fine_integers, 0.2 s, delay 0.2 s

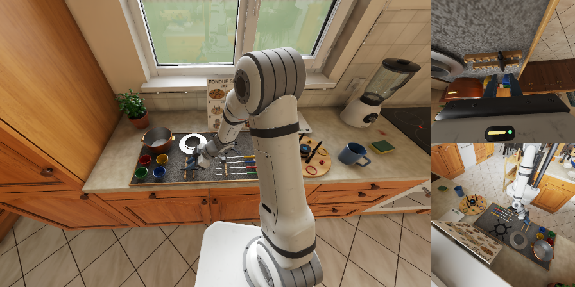R 393 340 64, -12 70 -71, -98 -18 -1, 25. Base. Camera 1 160 687, 66 9 -75, 13 -99 0
39332,34032,6391,-19303,16130,7963,2456,0,0,0

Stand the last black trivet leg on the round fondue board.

39309,34039,3458,-19328,16010,8072,2456,5,0,0
